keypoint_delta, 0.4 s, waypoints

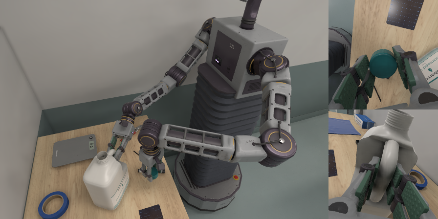R -195 698 505, -26 34 -90, -96 0 28, 23. L -29 727 449, 1 100 -1, -68 1 -74, 45. Camera 882, 2 65 76, 100 -3 0

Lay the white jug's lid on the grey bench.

R500499500478500506522500493 L500594500504500509496500491
